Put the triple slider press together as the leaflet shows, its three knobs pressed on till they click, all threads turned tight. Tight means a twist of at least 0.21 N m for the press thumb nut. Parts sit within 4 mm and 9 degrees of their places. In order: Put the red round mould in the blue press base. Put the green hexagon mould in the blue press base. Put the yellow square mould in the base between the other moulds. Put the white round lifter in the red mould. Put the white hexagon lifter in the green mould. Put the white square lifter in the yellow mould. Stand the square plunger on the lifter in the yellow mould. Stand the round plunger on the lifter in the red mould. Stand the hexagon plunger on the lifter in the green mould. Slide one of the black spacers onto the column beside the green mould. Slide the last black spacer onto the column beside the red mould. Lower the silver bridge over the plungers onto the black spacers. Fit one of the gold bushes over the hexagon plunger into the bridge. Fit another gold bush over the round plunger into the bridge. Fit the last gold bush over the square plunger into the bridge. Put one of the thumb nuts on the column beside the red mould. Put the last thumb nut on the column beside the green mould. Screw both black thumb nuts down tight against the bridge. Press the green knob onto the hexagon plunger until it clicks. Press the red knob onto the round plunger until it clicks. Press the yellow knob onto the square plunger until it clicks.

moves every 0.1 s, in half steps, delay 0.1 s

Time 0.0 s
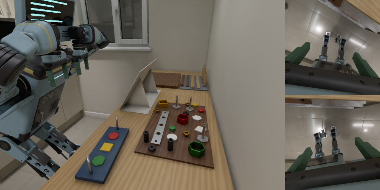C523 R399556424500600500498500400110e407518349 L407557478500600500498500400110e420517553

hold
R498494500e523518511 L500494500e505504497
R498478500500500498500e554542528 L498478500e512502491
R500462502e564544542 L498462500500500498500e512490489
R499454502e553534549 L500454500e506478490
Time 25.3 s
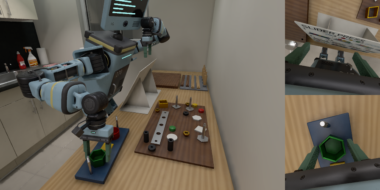C523 R456610359496598479402500521072e386549399 L506545535500600500472500404110e539514600

R527450540503498500500
R542450564504496499497
R551460578506496500500e525498484
R556470584507494499500e537500482
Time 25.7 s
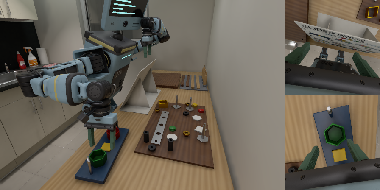C523 R461601367497598481402501519072e388548398 L506545535500600500472500404110e539514600

R557476585509492498500
R557478588511490498500
R557480591511490498500
R557484588511490498500
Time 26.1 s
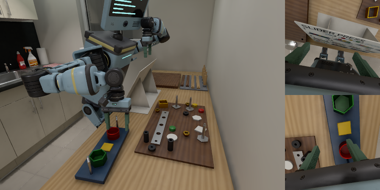C523 R473595387498599487401500513069e397546394 L506545535500600500472500404110e539514600

R557486588511490498500
R558486590511490498500
R558488590511490501500
R558488590511490501500
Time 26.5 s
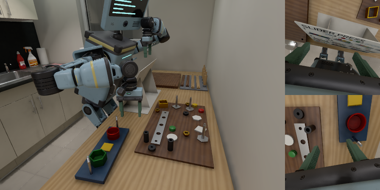C523 R486591406500600495400500505069e411543389 L506545535500600500472500404110e539514600

R558490590511490498500e583476492
R556492589511490498500
R557492588510490499500
R557494588511490501500
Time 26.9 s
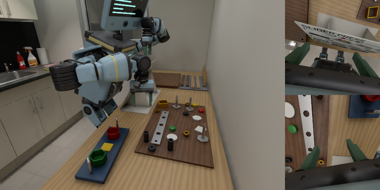C523 R499589427500600503400500498069e430538388 L506545535500600500472500404110e539514600

R557496591513490500500
R557498591511490501500e589484521
R558498590510490499500e591480530
R558500590510490499500
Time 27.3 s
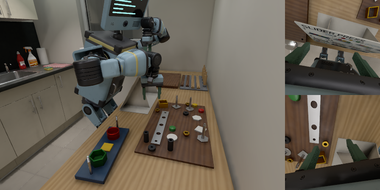C523 R511588447499599511401500490069e451535392 L506545534500600500472500404110e539514600

R556506589510490499500
R556510587508492501500
R556518587508494501500
R546536572506494500500e563510543
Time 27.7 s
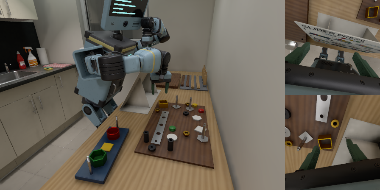C523 R523589467497598518401500483069e471534401 L506545535500600500472500404110e539514600

R527560540
R511566516502498499500
R501554504
R500530500
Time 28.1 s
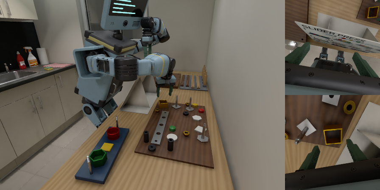C523 R530600478496598520402500480069e481539408 L506545535500600500472500404110e539513600

R499512498
hold
hold
hold
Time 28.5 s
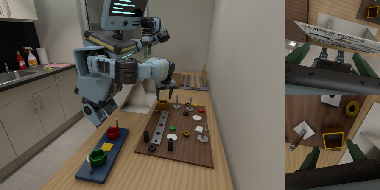C523 R530604478496598521402500480069e481541408 L506545535500600500472500404110e539513600

hold
R500502500500504500500
R500504503500510500500
R497510505501516502500
R492516507501518502500
